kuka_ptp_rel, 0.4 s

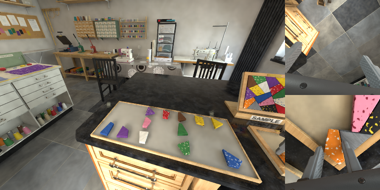R joints 96 133 -96 108 -95 90 48, 115 -594 42, 0 -1 -100, -95 -30 0, 35. L joints 15 140 33 100 -24 114 -145, 218 263 433, 0 0 -100, 0 100 0, 110. Torso joints 454. Base. Head -23 31. Camera 123 -35 416, 79 -34 -51, -39 -92 0

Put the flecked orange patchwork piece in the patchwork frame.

R: PTP_REL {A1 -0.02, A2 0.39, A3 -0.91, A4 0.36, A5 -0.31, A6 -0.87, A7 0.05}
R: GRIP(28.9)
